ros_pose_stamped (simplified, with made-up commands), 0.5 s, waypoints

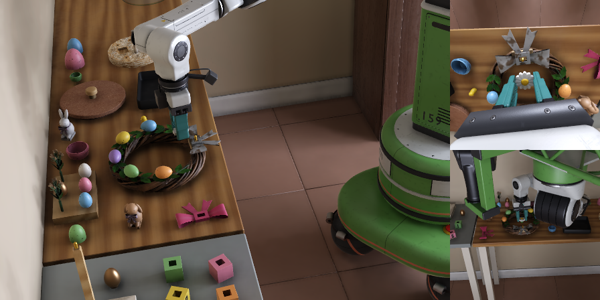R 806 -237 92, 0 0 -100, 47 88 0, 35. Base. Camera 1746 916 1117, -55 -59 -60, -69 72 -7
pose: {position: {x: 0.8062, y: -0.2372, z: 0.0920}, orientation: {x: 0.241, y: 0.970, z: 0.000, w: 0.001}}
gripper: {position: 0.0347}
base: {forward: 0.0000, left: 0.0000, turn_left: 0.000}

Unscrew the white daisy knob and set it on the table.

pose: {position: {x: 0.8450, y: -0.2617, z: 0.0334}, orientation: {x: 0.472, y: 0.882, z: 0.003, w: 0.000}}
gripper: {position: 0.0293}
base: {forward: -0.0002, left: -0.0002, turn_left: 0.001}
